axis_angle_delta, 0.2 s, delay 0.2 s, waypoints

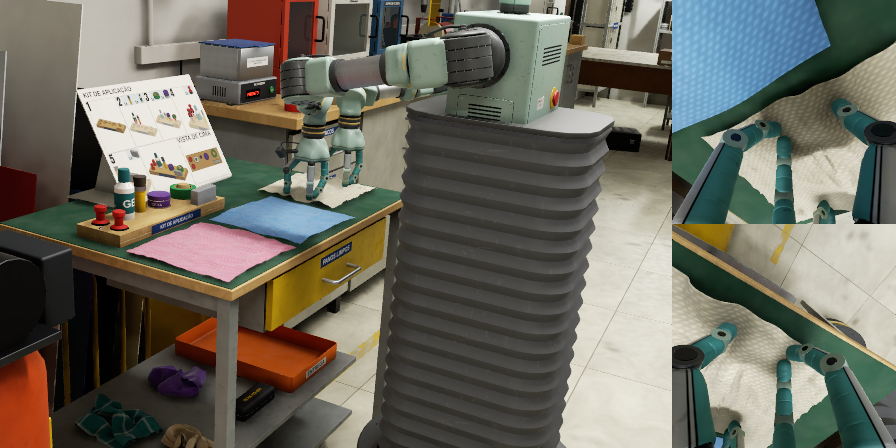R 498 -211 818, 0 0 -100, -100 0 0, 44, tips 0 -66 147, 10 6 147, -10 6 147. L 507 -32 817, 0 0 -100, 100 0 0, 44, tips 0 67 147, 10 -6 147, -11 -6 147. Base. Camera -467 1701 1382, 44 -85 -31, -88 -47 6

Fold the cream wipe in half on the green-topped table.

right position: 0.0 0.0 -0.5; rotation: -0.72 0.69 -0.04 0.3; gripper: 4.4; thumb: 0.0 0.1 0.0; index: 0.0 0.0 0.0; middle: -0.1 0.0 0.0
left position: -0.1 0.0 -0.6; rotation: -0.28 -0.27 -0.92 0.3; gripper: 4.4; thumb: 0.0 -0.1 0.0; index: 0.0 0.0 0.0; middle: 0.0 0.0 0.0
base: 0.0 0.0 0.0
